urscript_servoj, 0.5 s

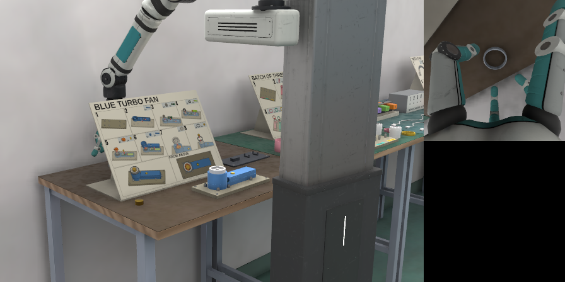R joints -22 89 53 0 38 15, 651 236 58, 0 0 -100, 99 11 0, 93, tips 0 -55 147, 111 -36 131, 32 44 147, -32 44 147, -112 -36 130. Torso joints 969. Base. Camera -951 1024 518, 78 -58 -24, -60 -80 1
servoj([-0.3793, 1.5517, 0.9205, -0.0010, 0.6701, 0.2658])
rq_move(105)
set_thumb([0.000, -0.055, 0.147])
set_index([0.111, -0.036, 0.131])
set_middle([0.032, 0.044, 0.147])
set_ring([-0.032, 0.044, 0.147])
set_little([-0.112, -0.036, 0.130])
set_torso([0.969])
set_base([0.000, 0.000, 0.0000])

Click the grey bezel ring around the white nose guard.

servoj([-0.3847, 1.6659, 0.7887, -0.0010, 0.6883, 0.2711])
rq_move(135)
set_thumb([0.000, -0.045, 0.147])
set_index([0.113, -0.037, 0.129])
set_middle([0.027, 0.037, 0.147])
set_ring([-0.027, 0.036, 0.147])
set_little([-0.113, -0.037, 0.129])
